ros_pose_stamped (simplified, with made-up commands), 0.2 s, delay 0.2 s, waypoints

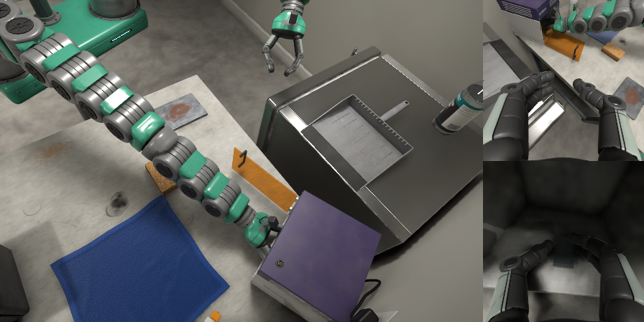R 1087 -117 28, 92 9 -38, 17 -97 19, 28, tips 0 -24 145, 12 16 144, -12 27 147. L 770 232 232, 36 -70 -62, -89 -45 0, 28, tips 0 23 146, 12 -22 147, -12 -22 146. Camera 1036 -375 804, -25 44 -86, 79 61 9
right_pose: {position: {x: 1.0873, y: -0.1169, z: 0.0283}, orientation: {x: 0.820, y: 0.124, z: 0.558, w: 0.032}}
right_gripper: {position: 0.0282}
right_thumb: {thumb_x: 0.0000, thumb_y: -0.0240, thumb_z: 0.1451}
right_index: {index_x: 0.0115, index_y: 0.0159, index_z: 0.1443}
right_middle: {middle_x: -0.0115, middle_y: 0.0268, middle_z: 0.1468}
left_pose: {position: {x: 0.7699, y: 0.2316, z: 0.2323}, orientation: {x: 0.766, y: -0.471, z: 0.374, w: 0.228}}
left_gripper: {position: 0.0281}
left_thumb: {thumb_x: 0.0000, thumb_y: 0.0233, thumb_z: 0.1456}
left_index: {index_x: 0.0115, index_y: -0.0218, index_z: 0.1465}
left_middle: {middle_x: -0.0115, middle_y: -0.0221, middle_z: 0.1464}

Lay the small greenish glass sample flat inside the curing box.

right_pose: {position: {x: 1.0873, y: -0.1171, z: 0.0285}, orientation: {x: 0.820, y: 0.124, z: 0.558, w: 0.033}}
right_gripper: {position: 0.0315}
right_thumb: {thumb_x: 0.0000, thumb_y: -0.0264, thumb_z: 0.1453}
right_index: {index_x: 0.0115, index_y: 0.0179, index_z: 0.1443}
right_middle: {middle_x: -0.0115, middle_y: 0.0280, middle_z: 0.1469}
left_pose: {position: {x: 0.7698, y: 0.2317, z: 0.2324}, orientation: {x: 0.766, y: -0.471, z: 0.374, w: 0.228}}
left_gripper: {position: 0.0292}
left_thumb: {thumb_x: 0.0000, thumb_y: 0.0232, thumb_z: 0.1457}
left_index: {index_x: 0.0115, index_y: -0.0221, index_z: 0.1466}
left_middle: {middle_x: -0.0115, middle_y: -0.0227, middle_z: 0.1461}
